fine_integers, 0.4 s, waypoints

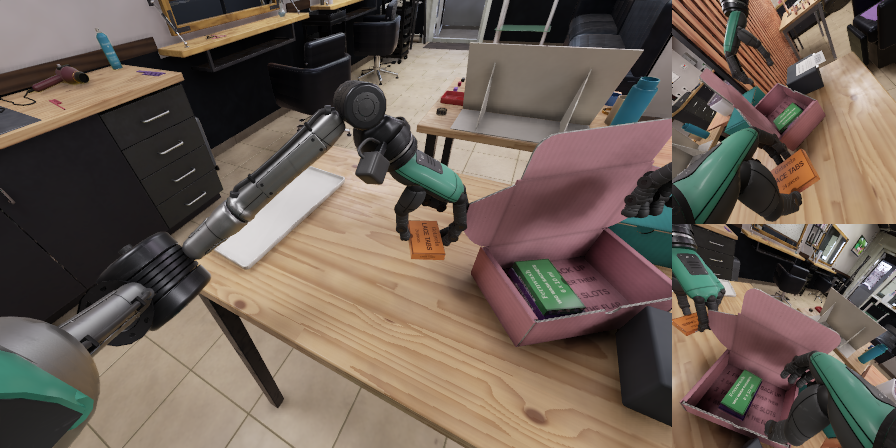R 527 -217 174, -7 16 -98, 90 43 0, 62, tips 15 8 124, 21 85 125, 4 86 125, -13 86 121, -27 88 109. L 505 40 109, -1 -1 -100, -27 96 0, 44, tips 15 -14 124, 24 -73 125, 7 -72 125, -11 -42 56, -22 -41 51. Base. Head 22 33. Camera 160 33 436, 67 31 -67, 37 -93 -7
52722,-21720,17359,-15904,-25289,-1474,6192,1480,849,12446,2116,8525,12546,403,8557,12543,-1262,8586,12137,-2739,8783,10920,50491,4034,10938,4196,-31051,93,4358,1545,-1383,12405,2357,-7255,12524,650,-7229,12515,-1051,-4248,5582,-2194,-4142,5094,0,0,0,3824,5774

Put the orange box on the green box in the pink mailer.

52676,-21681,17373,-15900,-25284,-1482,6233,1486,931,12445,2113,8545,12546,405,8597,12542,-1258,8509,12138,-2737,8791,10918,51232,3561,10865,4281,-31101,171,2929,1599,-2499,12342,2284,-6648,12422,625,-6758,12424,-1074,-4276,5551,-2151,-4138,5090,47,6,-6,3712,5768
